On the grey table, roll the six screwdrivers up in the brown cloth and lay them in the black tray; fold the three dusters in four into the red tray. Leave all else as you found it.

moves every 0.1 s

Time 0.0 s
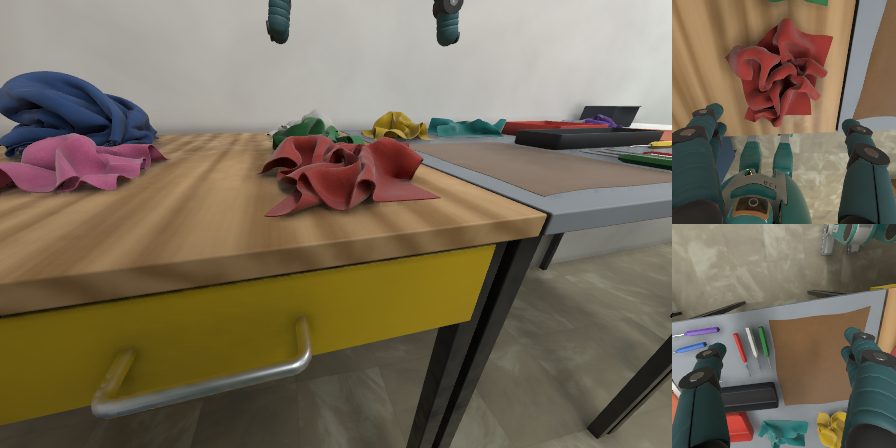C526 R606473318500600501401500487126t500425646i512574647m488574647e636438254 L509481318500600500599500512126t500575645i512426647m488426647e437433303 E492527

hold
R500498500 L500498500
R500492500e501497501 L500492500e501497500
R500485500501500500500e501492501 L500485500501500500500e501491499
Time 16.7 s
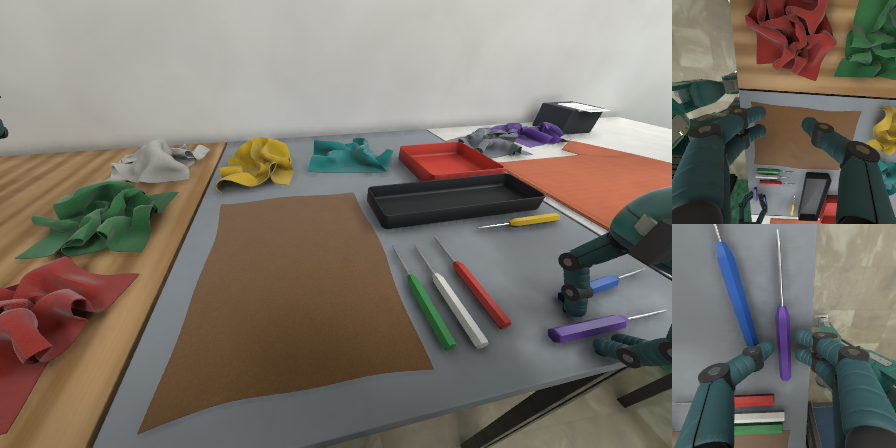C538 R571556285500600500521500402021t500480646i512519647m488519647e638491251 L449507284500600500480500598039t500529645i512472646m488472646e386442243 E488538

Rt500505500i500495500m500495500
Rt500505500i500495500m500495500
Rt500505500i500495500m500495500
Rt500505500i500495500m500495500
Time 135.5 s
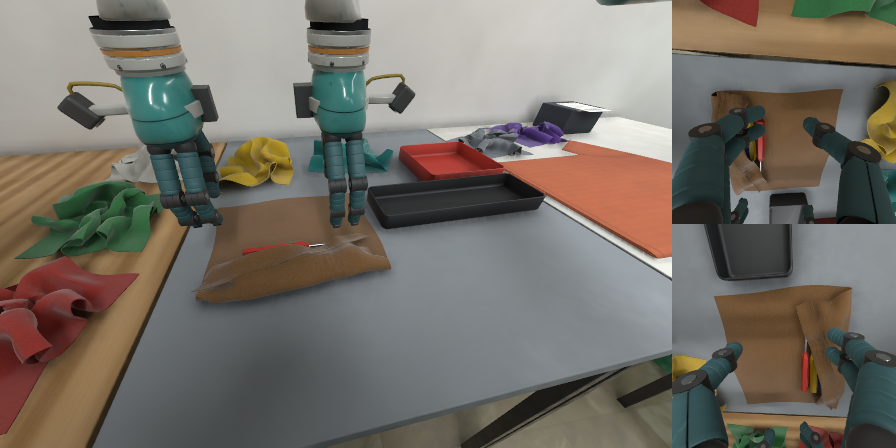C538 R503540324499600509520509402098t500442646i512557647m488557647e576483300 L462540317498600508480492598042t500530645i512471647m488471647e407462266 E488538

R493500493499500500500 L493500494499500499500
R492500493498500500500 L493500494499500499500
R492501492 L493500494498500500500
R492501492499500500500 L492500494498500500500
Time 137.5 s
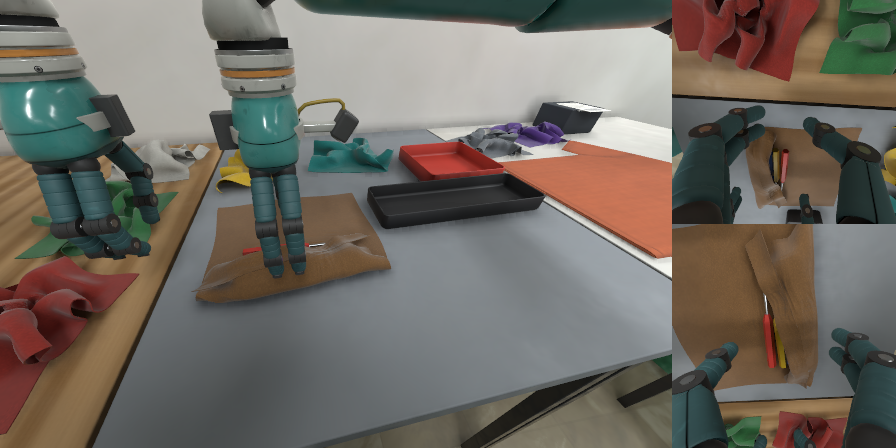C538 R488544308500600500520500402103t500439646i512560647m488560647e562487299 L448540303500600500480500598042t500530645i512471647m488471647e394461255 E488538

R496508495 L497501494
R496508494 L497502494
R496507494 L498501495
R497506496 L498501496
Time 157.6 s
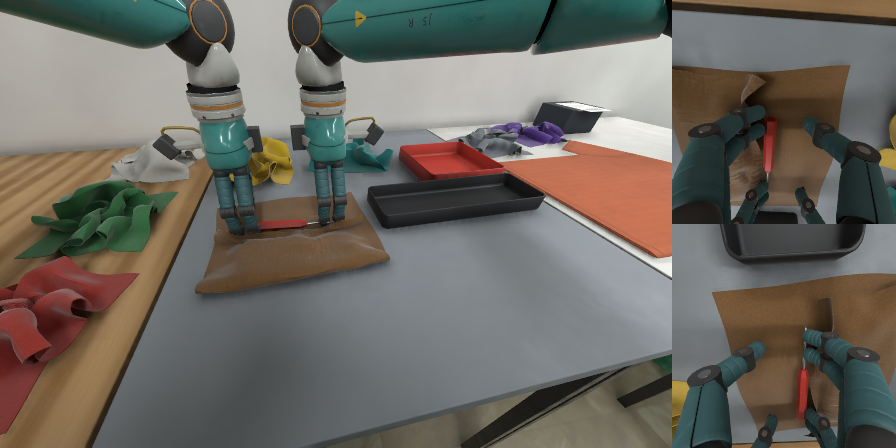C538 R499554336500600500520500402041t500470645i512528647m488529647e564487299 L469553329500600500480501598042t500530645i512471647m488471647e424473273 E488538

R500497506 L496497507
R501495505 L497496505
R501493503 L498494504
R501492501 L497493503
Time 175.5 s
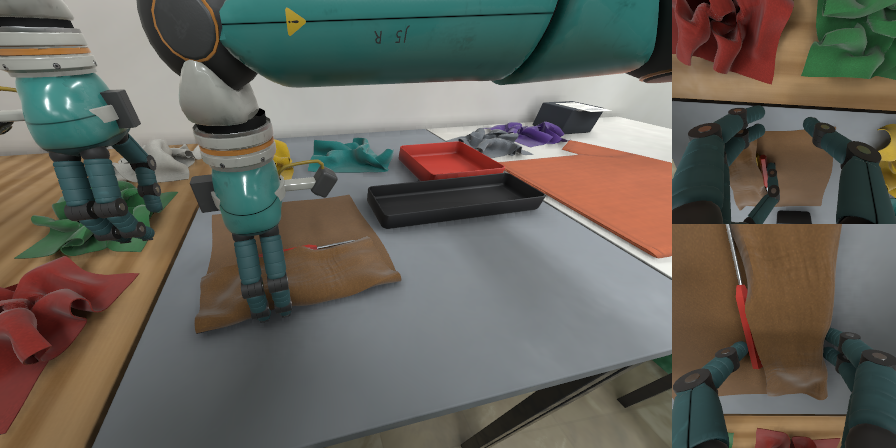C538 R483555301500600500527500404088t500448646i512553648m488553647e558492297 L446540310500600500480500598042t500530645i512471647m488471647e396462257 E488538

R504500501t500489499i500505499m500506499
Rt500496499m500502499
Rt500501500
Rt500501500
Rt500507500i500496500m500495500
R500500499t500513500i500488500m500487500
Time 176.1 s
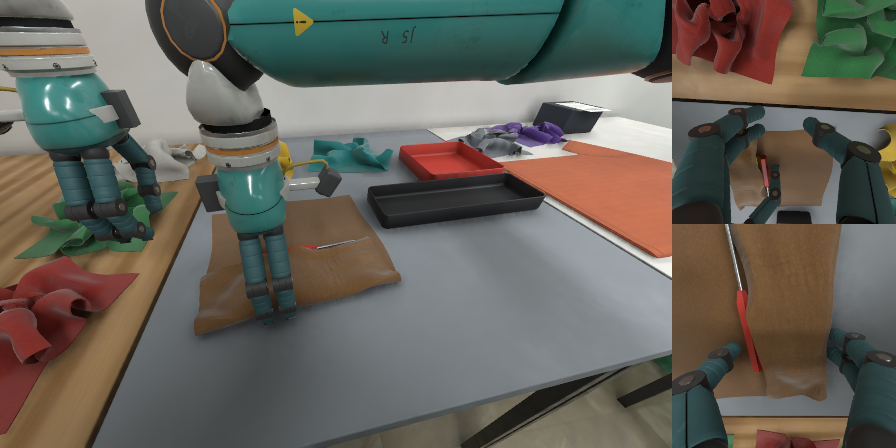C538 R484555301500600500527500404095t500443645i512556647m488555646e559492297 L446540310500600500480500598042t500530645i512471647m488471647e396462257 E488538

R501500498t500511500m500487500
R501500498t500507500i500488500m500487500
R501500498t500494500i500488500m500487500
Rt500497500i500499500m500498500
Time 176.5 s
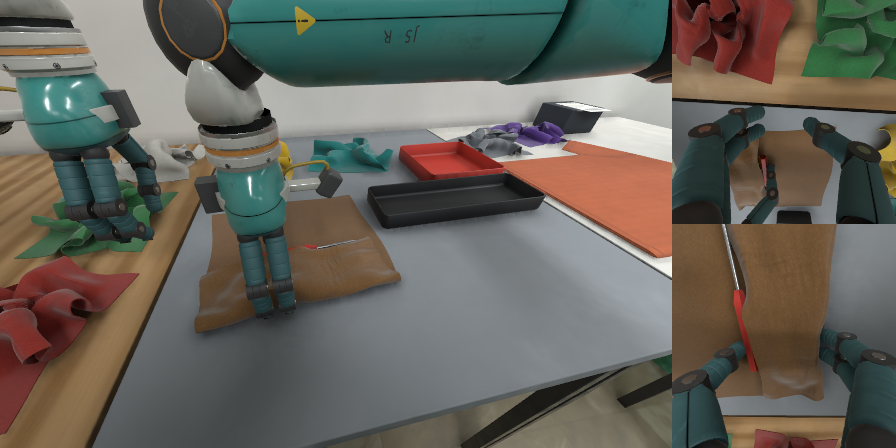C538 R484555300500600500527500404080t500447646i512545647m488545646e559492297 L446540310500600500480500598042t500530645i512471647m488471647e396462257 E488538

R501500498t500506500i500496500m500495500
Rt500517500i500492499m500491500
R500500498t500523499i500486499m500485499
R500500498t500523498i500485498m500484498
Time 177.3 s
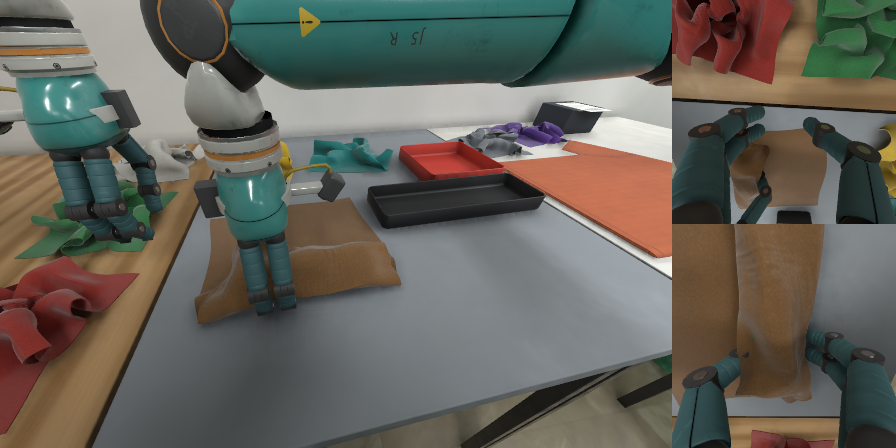C538 R485555298500600500527500404052t500465645i512534647m488533646e560493297 L446540310500600500480500598042t500530645i512471647m488471647e396462257 E488538

R500500498t500497500i500503500m500503500
R500500498t500499500
R500500498t500501500i500499500
hold
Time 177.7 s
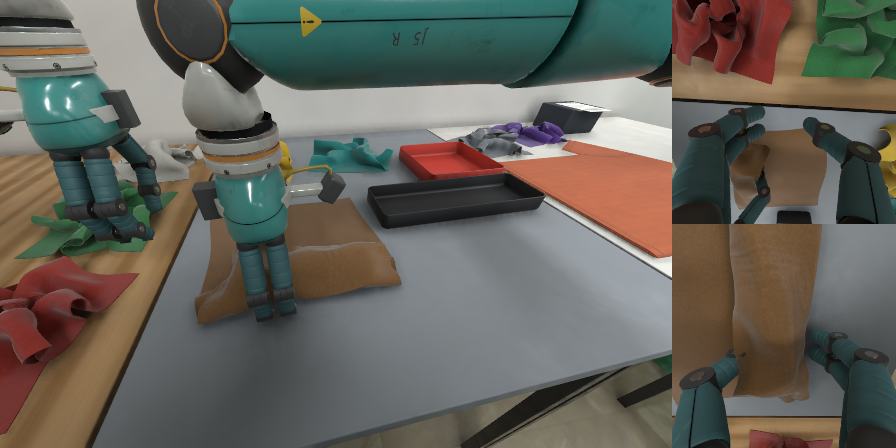C538 R485555297500600500527500404058t500462646i512537647m488536647e560493297 L446540310500600500480500598042t500530645i512471647m488471647e396462257 E488538

R501500499
hold
R500500500
hold
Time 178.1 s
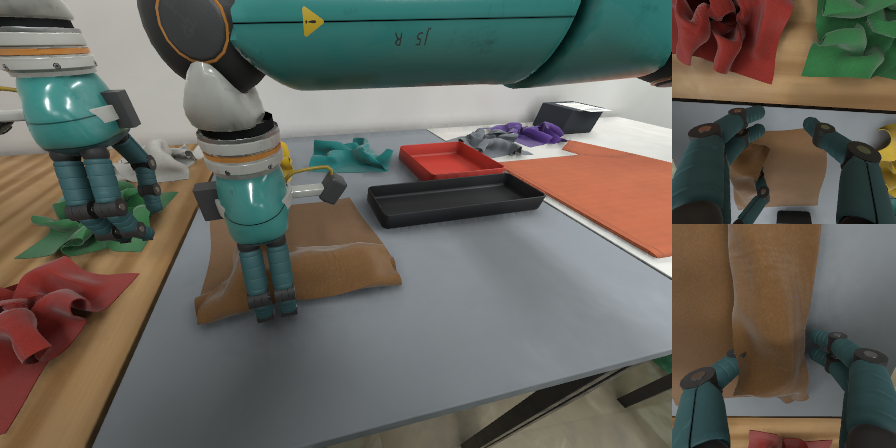C538 R485555297500600500527500404057t500462646i512536647m488536647e560493297 L446540310500600500480500598042t500530645i512471647m488471647e396462257 E488538

hold
hold
R500500501t500492500i500509500m500508500
R499500502t500483500i500517500m500517500
R499500503t500483500i500517500m500517500
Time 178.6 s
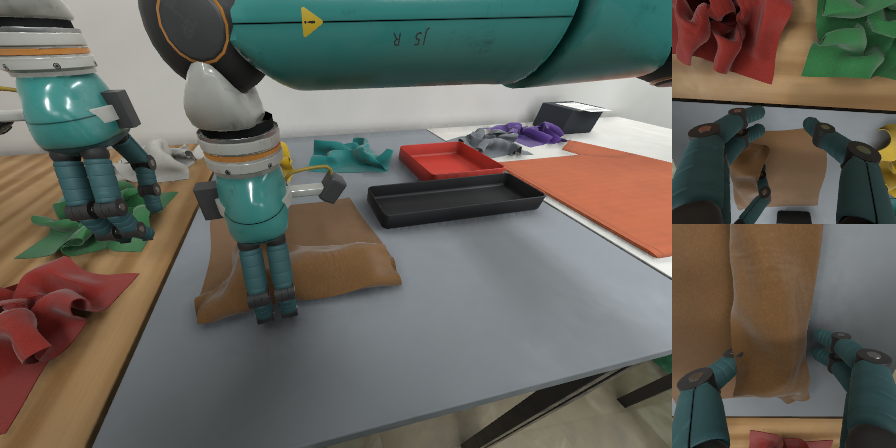C538 R485555298500600500527500404071t500455646i512544647m488543647e560493297 L446540310500600500480500598042t500530645i512471647m488471647e396462257 E488538

R499500503
R500500503
R500499503m500502500
R500499503
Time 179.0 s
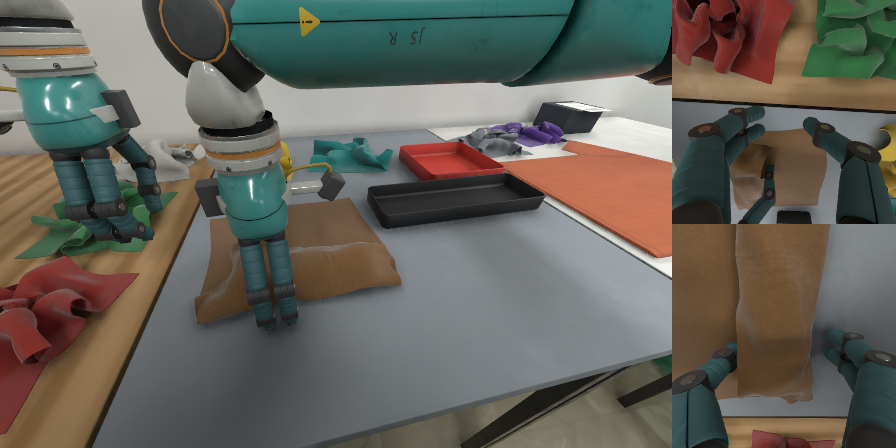C538 R485555299500600500527500404092t500445646i512554647m488554647e560493297 L446540310500600500480500598042t500530645i512471647m488471647e396462257 E488538

R499500503
R499500503
R499500503
R500500503
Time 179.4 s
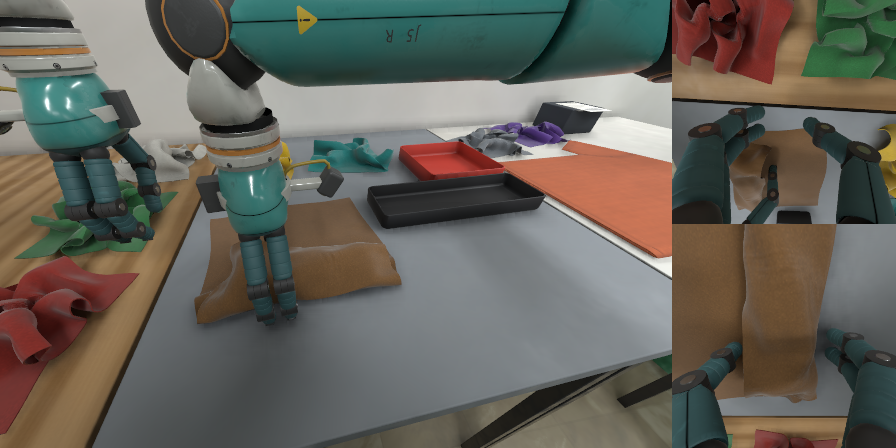C538 R485555300500600500527500404093t500444646i512554647m488555647e559492297 L446540310500600500480500598042t500530645i512471647m488471647e396462257 E488538

R500500503
R500500504
R499500503
hold
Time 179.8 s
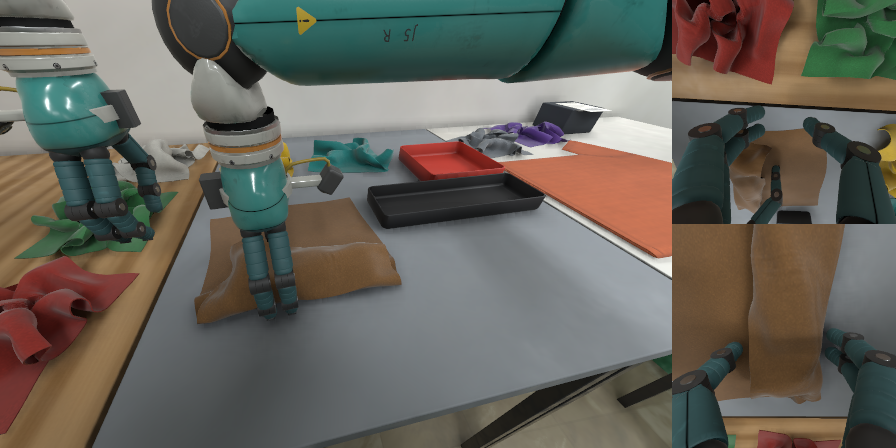C538 R485555302500600500527500404093t500444646i512554647m488555647e559492297 L446540310500600500480500598042t500530645i512471647m488471647e396462257 E488538

hold
hold
R501496501
R501492501 L500500499
R500487502 L501499498
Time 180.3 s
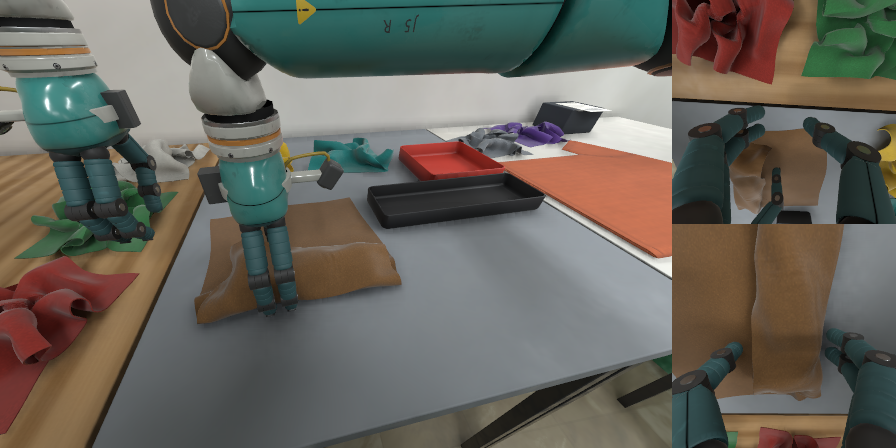C538 R485553302500600500527500404093t500444646i512554647m488555647e559491298 L446540310500600500480500598042t500530645i512471647m488471647e396462257 E488538

R500484502 L501499497
R500482502 L501499497
R500483502 L501499497
R502484503 L501499497
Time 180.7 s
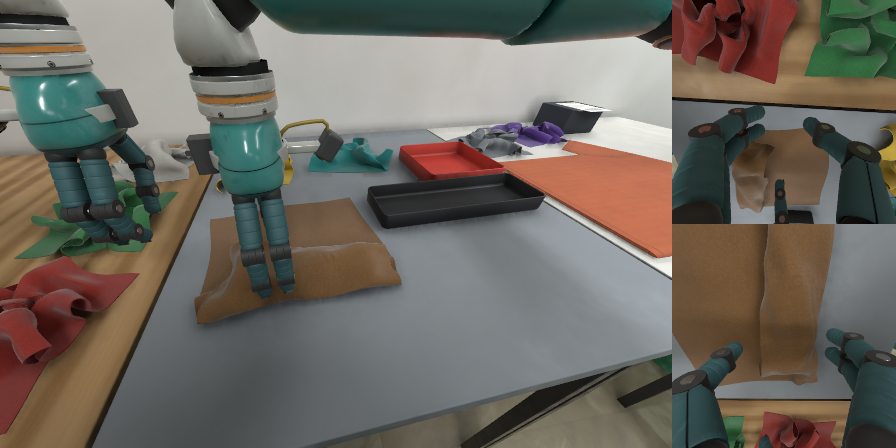C538 R484546303500600500527500404093t500444646i512554647m488555647e559487299 L446540309500600500480500598042t500530645i512471647m488471647e395462257 E488538

R505486504 L501499497
R508490505 L502499497
R511493505 L503499497
R514495507 L504499497
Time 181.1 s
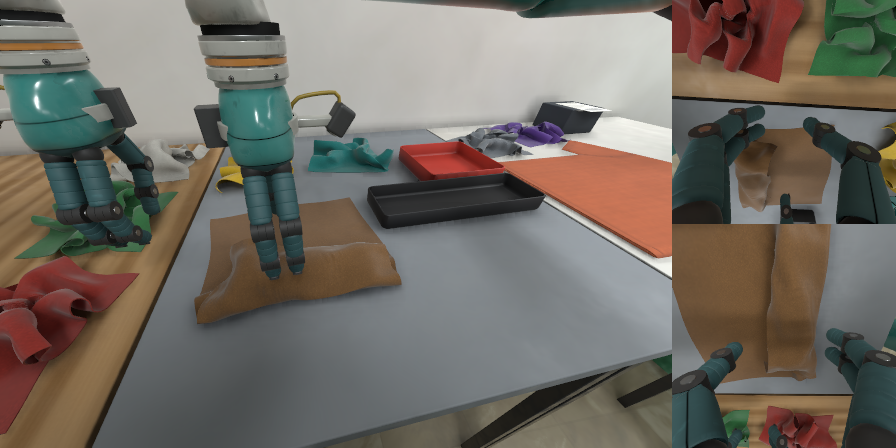C538 R487541304500600500527500404093t500444646i512554647m488555647e563485300 L447539307500600500480500598042t500530645i512471647m488471647e395462256 E488538

R516496507500501500500 L504498496
R516497507 L504498496
R516497507 L504498497
R516497507 L504499497
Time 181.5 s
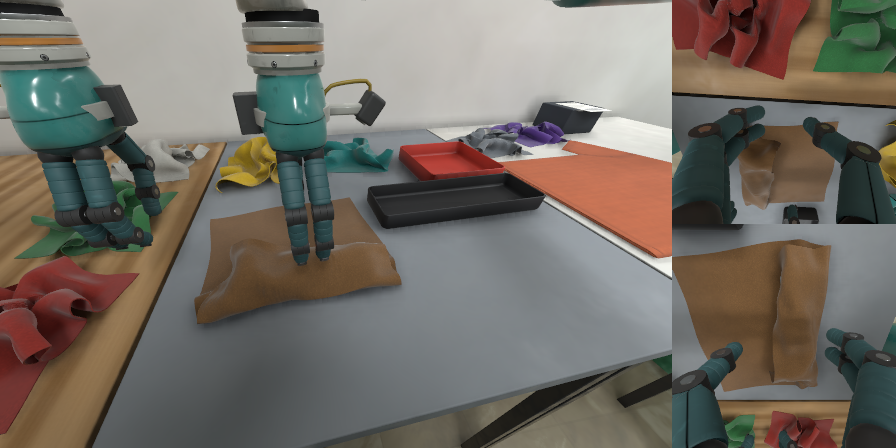C538 R495539308500600500526500403093t500444646i512554647m488555647e569484300 L449538306500600500480500598042t500530645i512471647m488471647e395461256 E488538

R516497507500501500500 L504499497
R516497507 L504498497e502495501
R516497507500501500500 L504498497
R516496508 L505498496
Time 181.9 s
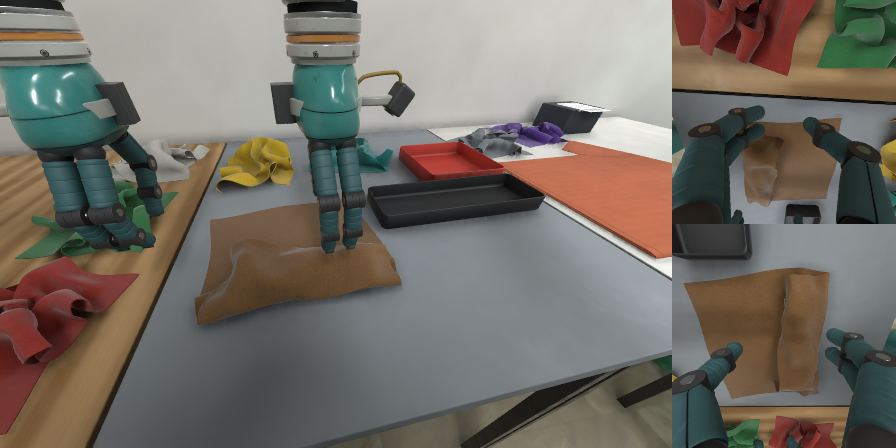C538 R502538311500600501525501403093t500444646i512554647m488555647e576482300 L450538304500600500480500598042t500530645i512471647m488471647e395460257 E488538

R515497507 L505500496
R513497506 L503499497
R510498505500501500500 L502498498
R507499504 L502499499
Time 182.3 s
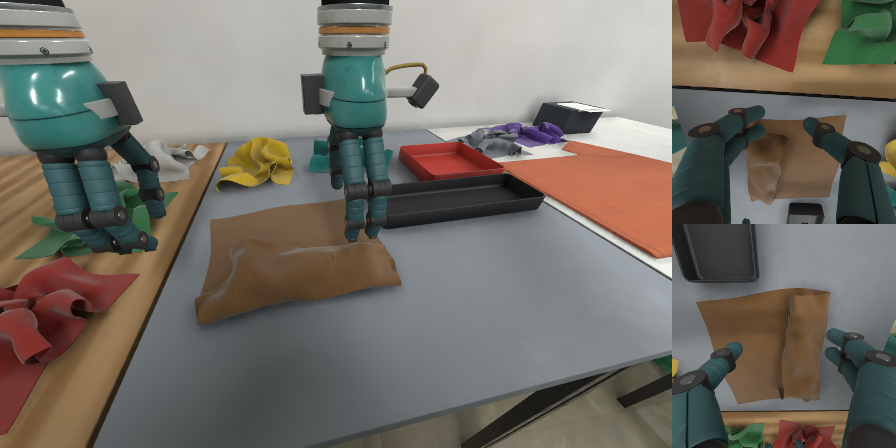C538 R507537314500600501524501403093t500444646i512554647m488555647e581481300 L452537303500600500480500598042t500530645i512471647m488471647e396460257 E488538

R505499502 L502500499
L501500499
hold
R500500500
hold
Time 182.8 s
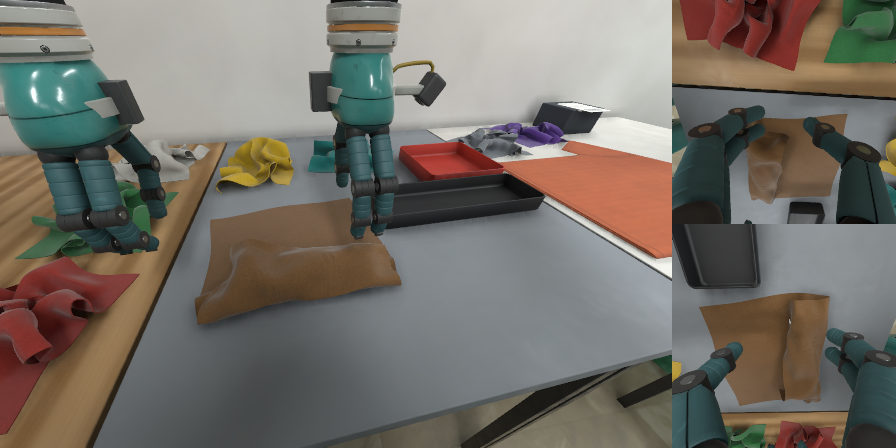C538 R509537314500600500524500403093t500444646i512554647m488555647e582481299 L453537303500600500480500598042t500530645i512471647m488471647e396460257 E488538

R500500501t500505500i500496500m500496500 Lt500496500i500505500m500505500
R499501503t500513500i500489500m500488500 L501500503t500495500
R498501506i500489500 L502501506t500499500i500501500m500501500
R497501510i500489500m500488500 L503501510500499500500t500494499i500505499m500506499
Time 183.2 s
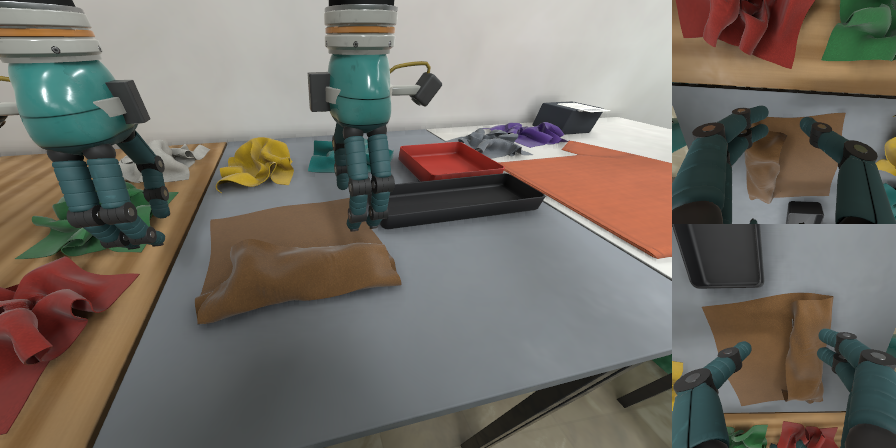C538 R508537316500600500524500403072t500456646i512545647m488544647e582481300 L453537304500600500480500598035t500527645i512475647m488475647e397460258 E488538

R497502513t500504500i500488500m500488500 L504501513t500499500i500501500m500501500
R496502514t500503500i500488500m500488500 L505502514500499500500t500495499i500505499m500505499
R496502514500499500500t500505500i500488500m500488500 L505502513500498500500t500501500i500499500m500499500
R496501514t500511500i500488500m500488500 L505501513
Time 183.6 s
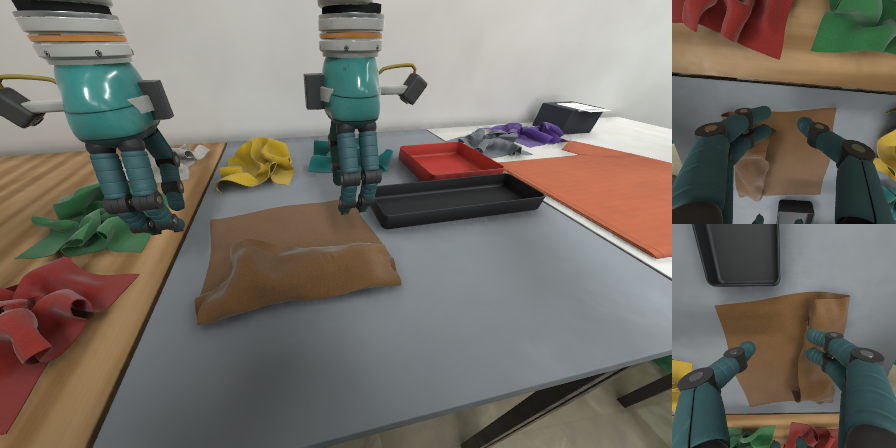C538 R507538322500600500525500403053t500460646i512531647m488531647e579481300 L455538310500600500477500597029t500524645i512477646m488478646e400461261 E488538

R496501514t500512500i500495500m500495500 L505501514500499500500
R496502514t500512500i500495500m500495500 L505502514500499500500
R496503514t500503499i500496499m500496499 L505502513
R496502514t500509497i500489498m500490498 L505501513500499500500
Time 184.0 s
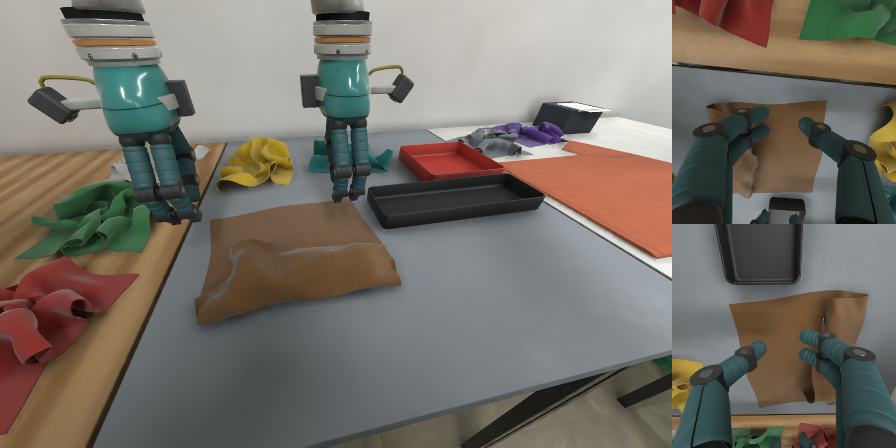C538 R505538328500600500525500403036t500472646i512525647m488525647e575480301 L457539315500600499476501597032t500525645i512476646m488476646e405463264 E488538

R496501514t500504499i500498499m500498499 L505501514
R496502514500499500500t500510498i500495499m500495499 L505502514501498500500
R496502514t500499501i500504501m500504501 L505502513
R496503512 L505503512500499500500
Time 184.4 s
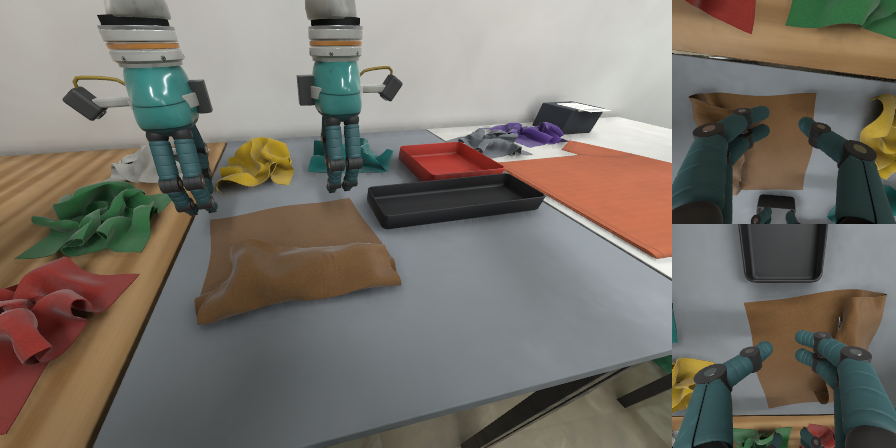C538 R503539334500600500525500403026t500478644i512521646m488521646e571480301 L460540322500600500474500597032t500525645i512476646m488476646e410464267 E488538

R497505511 L505504511500499500500
R498508510 L504507510
R497509508 L503509509
R498511506 L503511507500499500500
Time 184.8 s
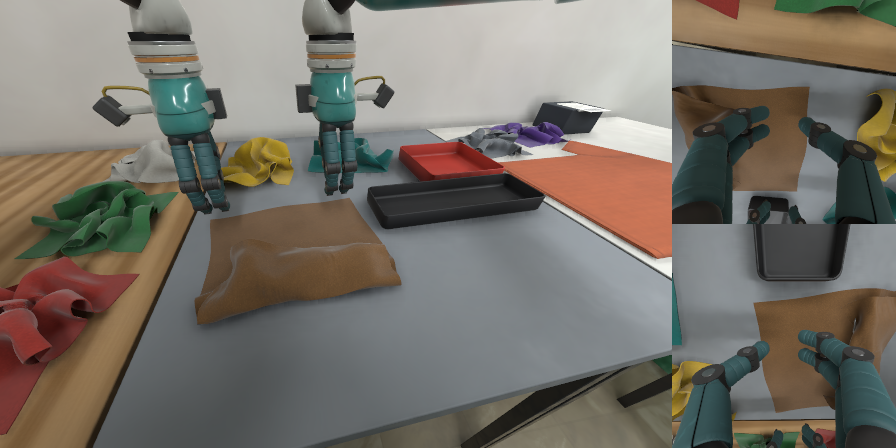C538 R502543338500600500525500403031t500475645i512523646m488524646e567481301 L461543326500600499473501596032t500525645i512476646m488476646e414466270 E488538

R498513505 L504513506
R498513505 L503514505
R498513505 L503513505
R498511504 L502510505501499500500
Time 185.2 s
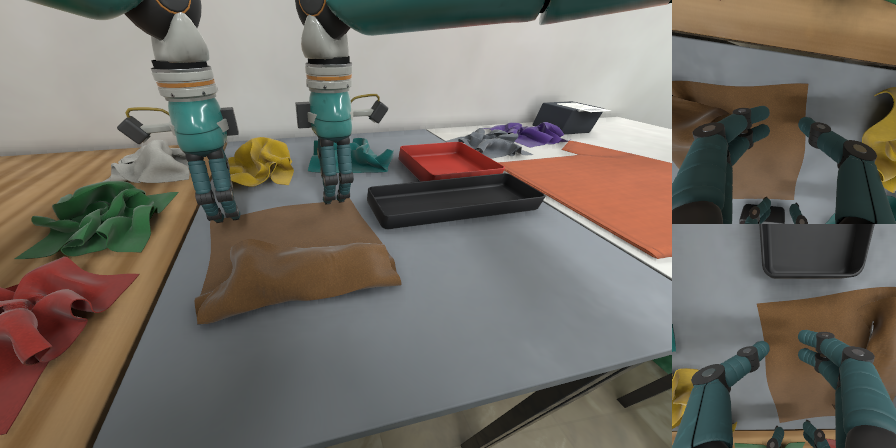C538 R501548340500600500525500403031t500475645i512524647m488524646e564483300 L463548328500600499472501596032t500525645i512476646m488476646e418470271 E488538

R499509503 L502508504
R500506503 L502506502
R499504502 L501505501
R499502501
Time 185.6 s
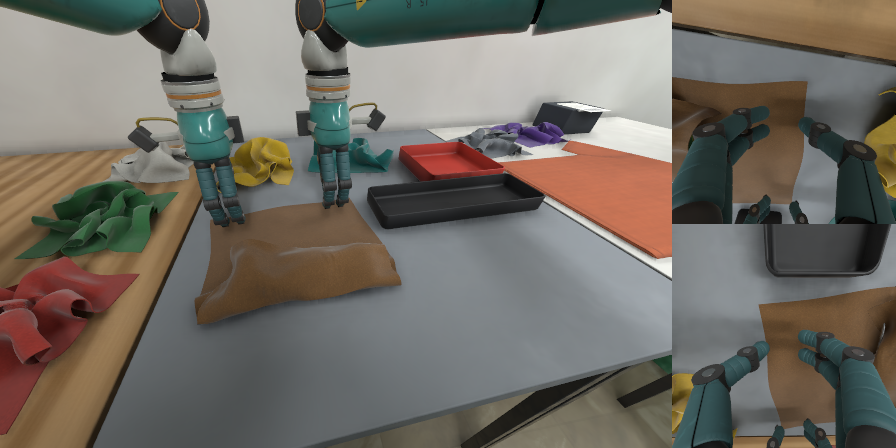C538 R501551342500600500525500403031t500475645i512524647m488524646e563484300 L463551329500600500471500596032t500525645i512476646m488476646e420472271 E488538

L500501500
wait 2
R500503498 L501503500
R500506497 L501506500
R501508498 L500508500
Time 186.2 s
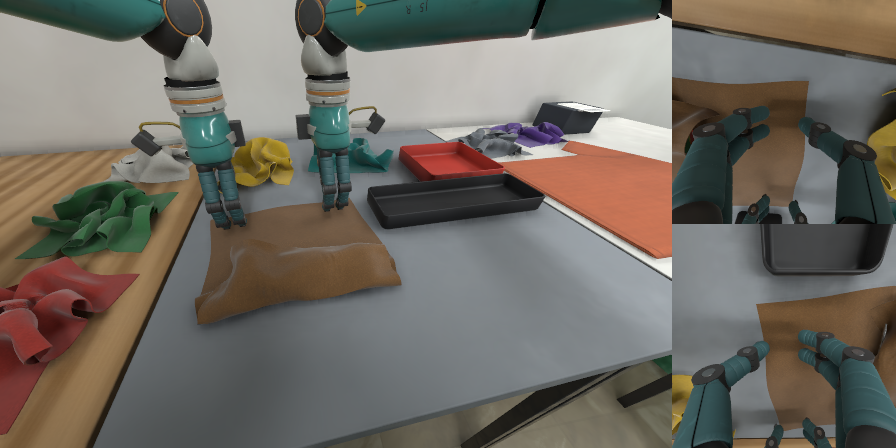C538 R501552341500600500525500403031t500475645i512524647m488524646e563485300 L464552329500600500471500596032t500525645i512476646m488476646e420473272 E488538

R501508498 L500508500
R500508499 L500508500
R500508499 L500507500
R500505500 L500504500
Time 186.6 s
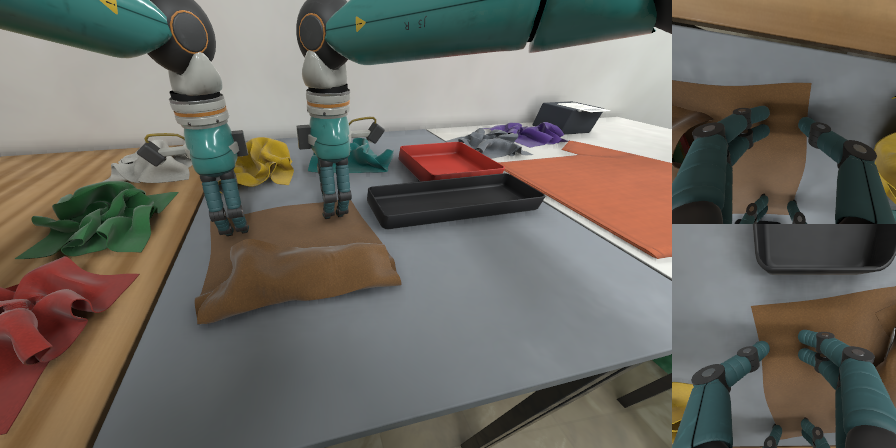C538 R501555341500600500525500403031t500475645i512523646m488524646e563487299 L464555329500600500471500596032t500525645i512476646m488476646e421475272 E488538

L500503499
Lt500500501
Rt500500501
Rt500503500i500497500m500497500 Lt500497501i500503501m500503501
R501503499t500504500i500496500m500496500 L500503498t500496500i500504500m500504500
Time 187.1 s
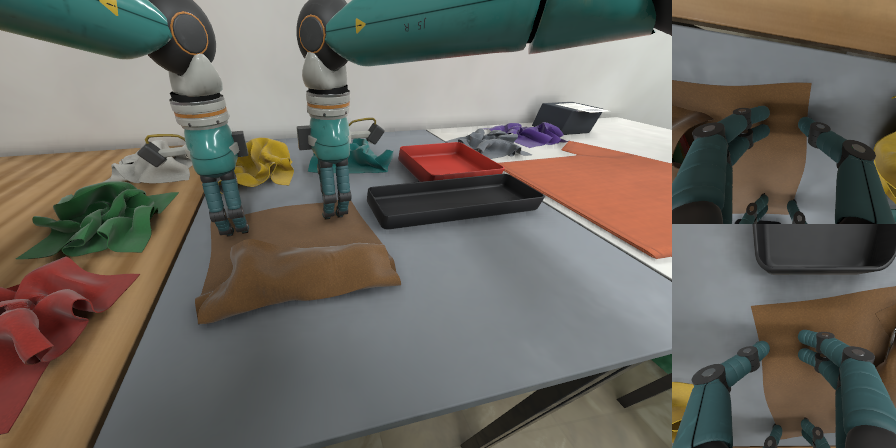C538 R497557338500600500525500403031t500475645i512523646m488524646e558488297 L460557327500600500471500596032t500525645i512476646m488476646e417476269 E488538

R501503498t500504500i500496500m500496500 L501504497t500495500i500505500m500505500
R501503497t500504500i500496500m500496500 L500504497t500495500i500505500m500505500
R502503497t500504501i500496501m500496501 L500504497t500495500i500504500m500505500
R502503497i500496501m500496501 L500504496t500496500i500504500m500505500
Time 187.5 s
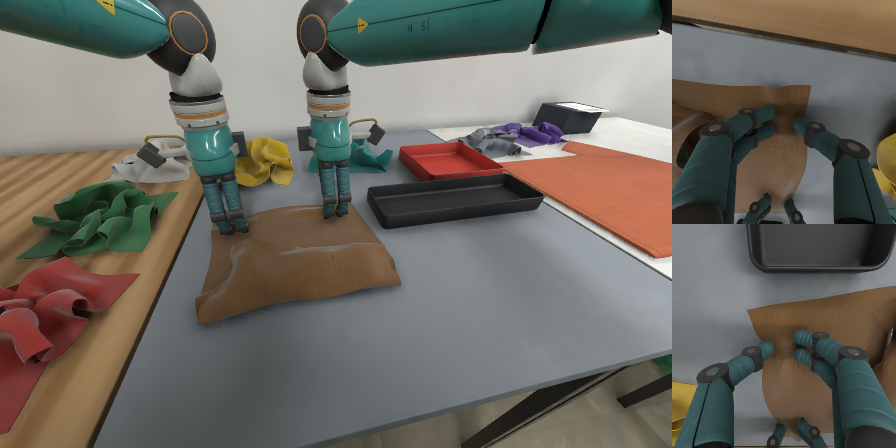C538 R497557337500600500525500403022t500480645i512519646m488519646e560489297 L460557326500600501471500596021t500520645i512482646m488482646e416476269 E488538

R501503497t500504500i500496500m500496500 L500504496t500496500i500504500m500505500
R502504497t500505500i500495500m500495500 L500504496t500496500i500504500m500504500
R502504497i500495500m500495500 L500504496t500496501i500504501m500504501
R502503497t500504500i500496500m500496500 L500504496t500497501i500503501m500504501
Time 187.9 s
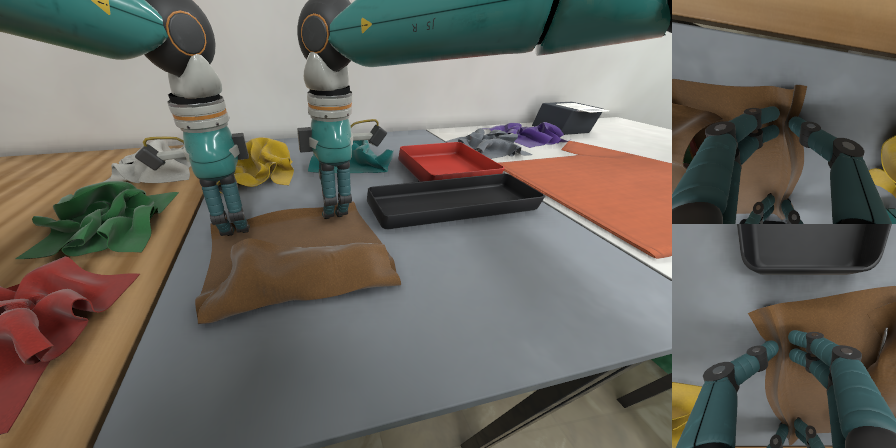C538 R497557336500600500525500403009t500486645i512512646m488512646e561489297 L461557324500600501471500596009t500513645i512488646m488488646e415476269 E488538

R502503497t500504500i500496500m500496500 L500504496t500497501i500504501m500504501
R501503497i500496500m500496500 L500504496t500496500i500504500m500505500
R501503497t500503501i500496501m500496501 L500504496t500496500i500505500m500505500
Rt500503501i500496501m500496501 Lt500496500i500505500m500505500
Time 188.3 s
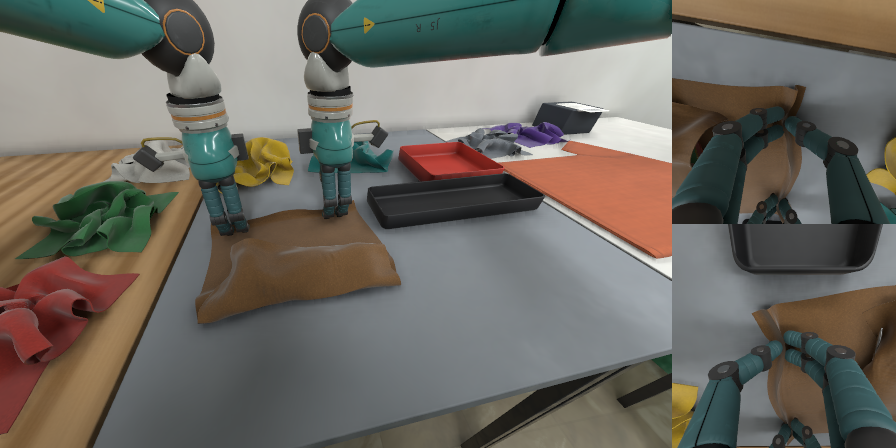C538 R497557334500600500525500403000t500490645i512507646m488507646e562489297 L461557323500600501471499596000t500510645i512493646m488493647e414476268 E488538

Rt500504500i500496500m500496500 Lt500501500i500505500m500505500
R501504500t500505500i500495500m500495500 Lt500501500i500505500m500506500
Rt500501500i500499500m500499500 Lt500498499i500501499m500502499
Rt500506498i500495498m500495498 Lt500492498i500504498m500504498
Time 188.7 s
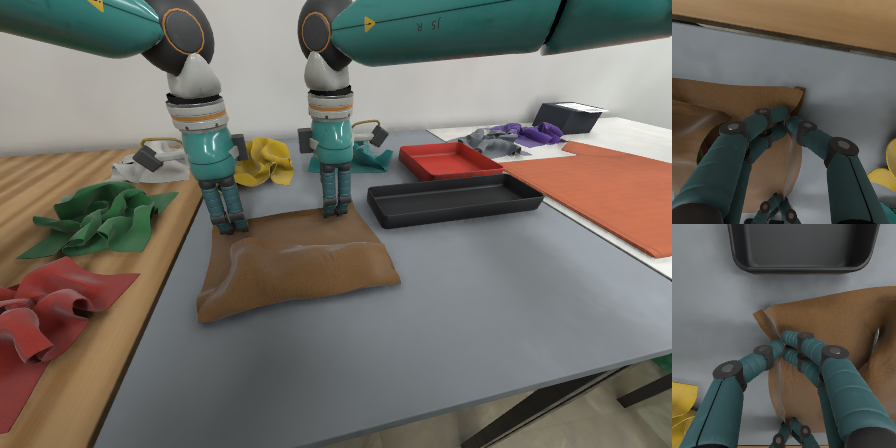C538 R498557334500600501525501403000t500491646i512505647m488505647e562489297 L461557323501600500471500596000t500511646i512496647m488496647e414476268 E488538

Rt500512495i500490496m500491496 Lt500487495i500507496m500508496
Rt500515493i500488495m500488495 Lt500485493i500510495m500511495
Ri500489495m500489495
hold
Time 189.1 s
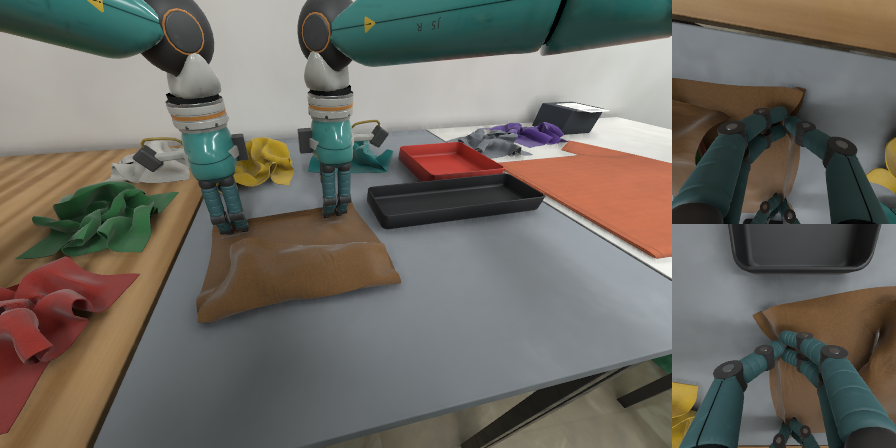C538 R497557334500600500525501403000t500492646i512504647m488504647e562489297 L461557323501600501471499596000t500510646i512495647m488496647e414476268 E488538

hold
R502502499 L500502498
R502498498 L500499498
R502494497 L500494498
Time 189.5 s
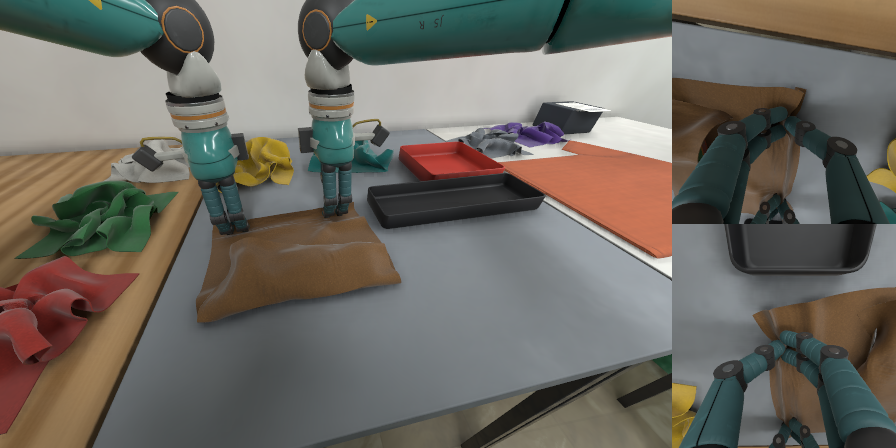C538 R502554336500600500526500403000t500493646i512504647m488504647e567487300 L465555325500600500471500596000t500510646i512496646m488496647e418474271 E488538

R501489497 L500489497
R501487497 L500487496
R502488496 L500489496
R502490495 L501490496
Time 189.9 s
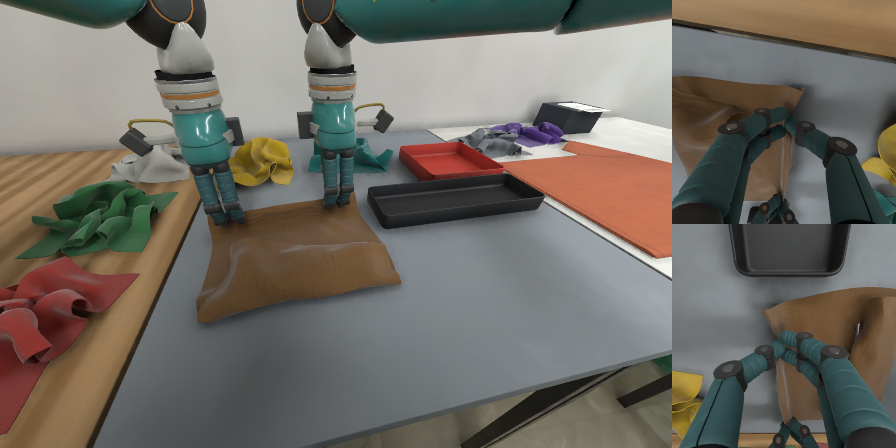C538 R502549335500600500525500403000t500493646i512504647m488504647e569485300 L465549324500600500471500596000t500509645i512496646m488496647e416471270 E488538

R502491493 L501491496
R502491493500501500500 L501491495499501500500
R502490493 L501491494
R502491492 L502491494
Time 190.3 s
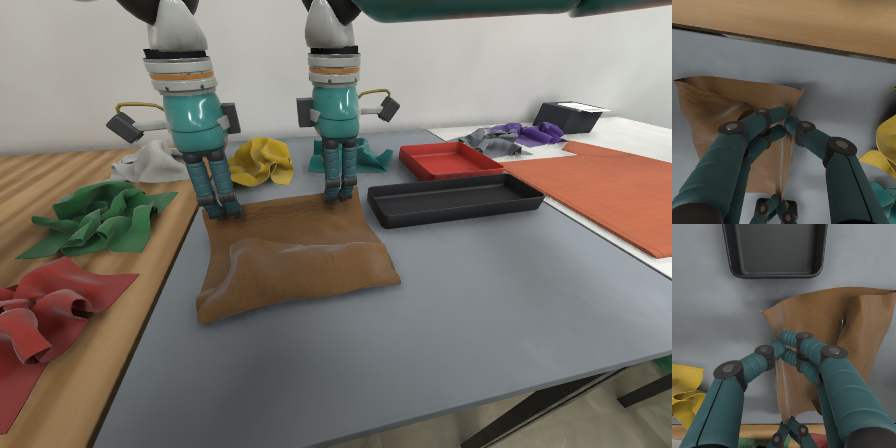C538 R503544331500600501525501403000t500493646i512504647m488504647e571483300 L466545321500600500472500596000t500509645i512496646m488496647e415468270 E488538

R503491492 L502492494500501500500
R503492492499501500500 L501492493
R502492491e505501500 L501493492
R502494490500501499500 L502494492
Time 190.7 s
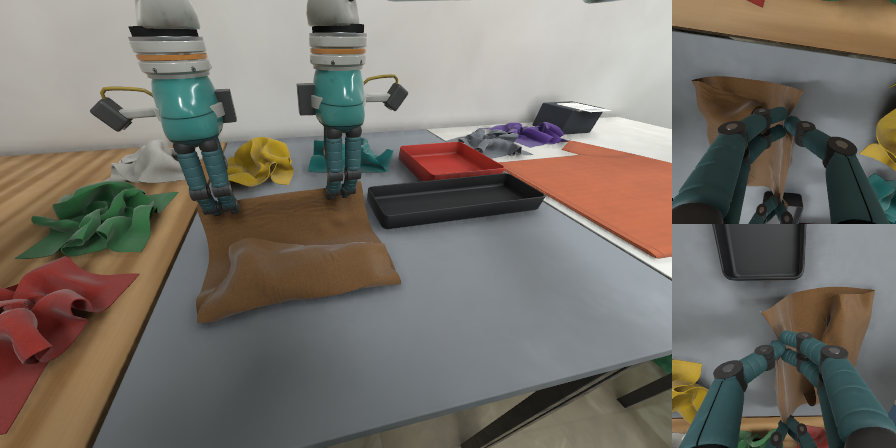C538 R504540328500600500524500403000t500493646i512504647m488504647e574482301 L467541318500600500473500596000t500509645i512496646m488496647e413465269 E488538

R503495489 L502495492
R503494489500501500500 L502494492500501500500
R503495489 L502495491
R503497490 L502496492
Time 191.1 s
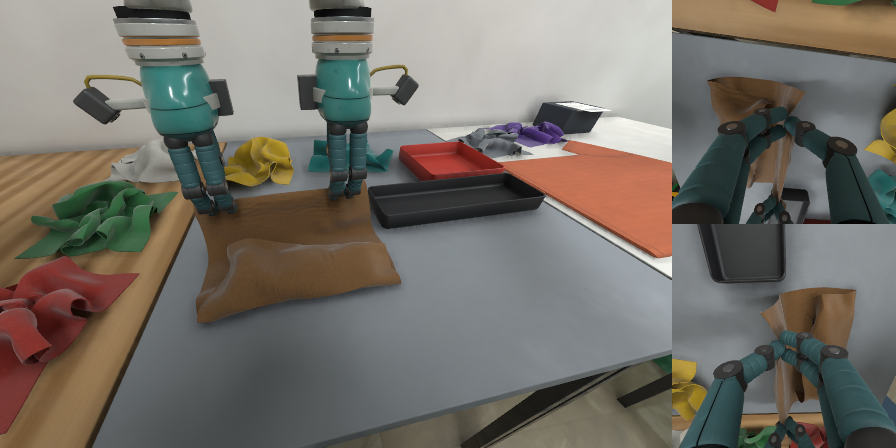C538 R505538323500600501522501403000t500493646i512504647m488504647e576481300 L468539315500600500474500597000t500509645i512496646m488496647e411464268 E488538

R502497493 L501497494
R501498495 L501498495499501500500
R501499496
L500500499
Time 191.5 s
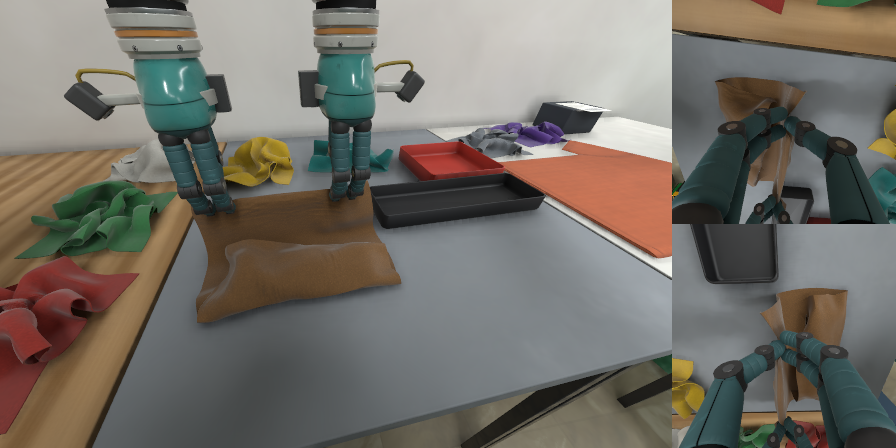C538 R506537321500600501522500403000t500493646i512504647m488504647e578481300 L468537313500600500475500597000t500509645i512496646m488496647e410463268 E488538

R500500499
hold
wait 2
R501502498 L500502498
R501504496 L501503495
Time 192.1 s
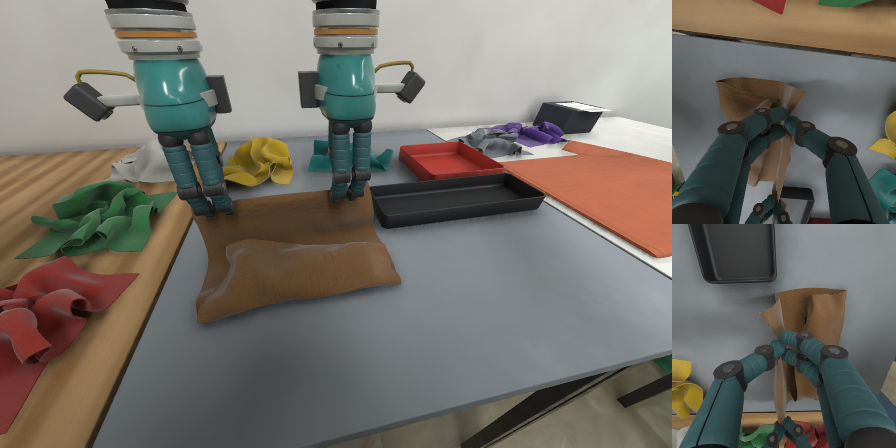C538 R506537320500600500523500403000t500493646i512504647m488504647e578481300 L468538313500600500475500597000t500509645i512496646m488496647e410463268 E488538

R502506493 L501504493
R502506492 L501504492e498497498
R502506491 L501504492
R502507491 L501503491
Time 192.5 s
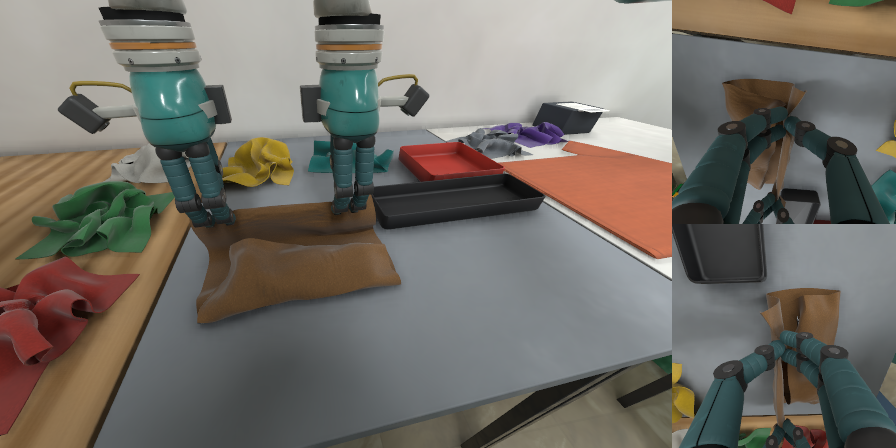C538 R506540316500600500523500403000t500493646i512504647m488504647e579483299 L469539309500600500475500597000t500509645i512496646m488496647e409462267 E488538

R502508491 L500505490
R502506491 L501504491
R503505491500501500500 L501504492
R503505490 L501503490
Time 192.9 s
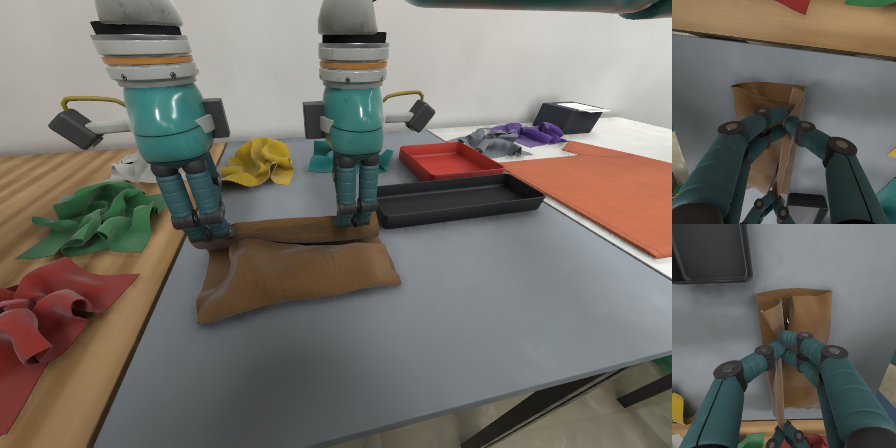C538 R507543312500600500522501402000t500493646i512504647m488504647e581485299 L469541305500600500475500597000t500509645i512496646m488496647e408463266 E488538

R503504490 L501502490
R503503490 L501502489500501500500
R503503489500501500500 L501502489
R504503489 L501502490
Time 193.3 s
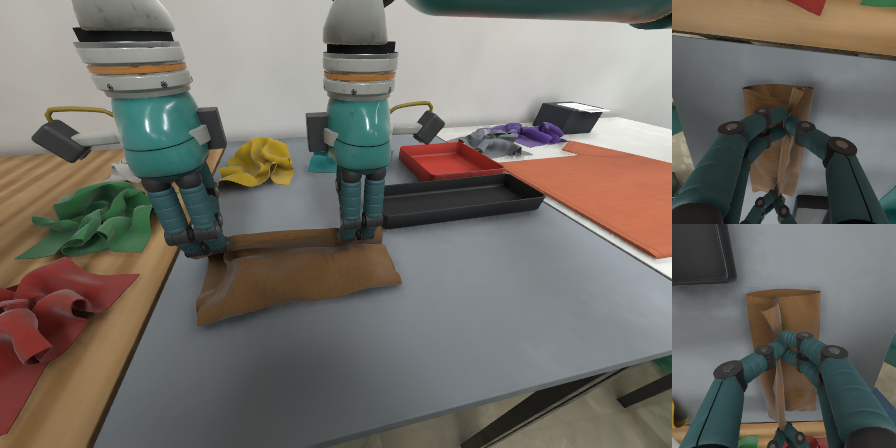C538 R508544308500600501521501402000t500493646i512504647m488504647e583486298 L470542301500600500476500597000t500509645i512496646m488496647e407463265 E488538

R504503489 L501502490
R503504490499501499500 L501502490
R503504490 L501503489
R504504489 L501504490
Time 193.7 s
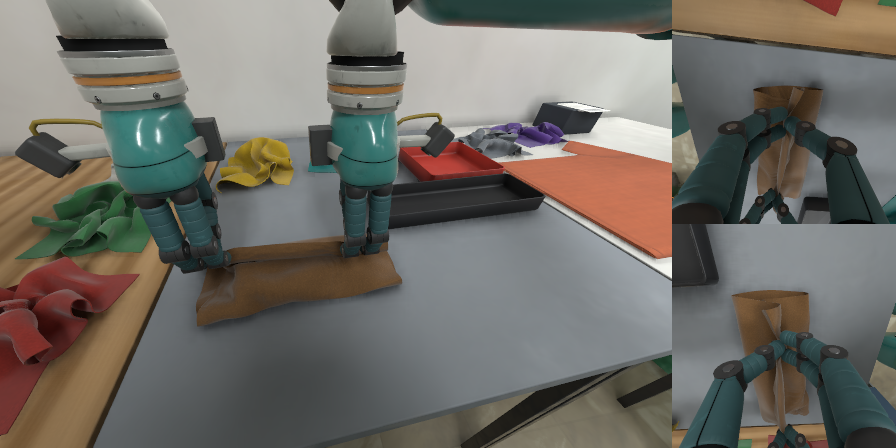C538 R509545303500600500520500402000t500493646i512504647m488504647e584487297 L471543296500600500476500597000t500509645i512496646m488496647e406464265 E488538

R504504489 L501504490
R504504490 L500504490
R503505491 L500505491
R503506491 L500506491
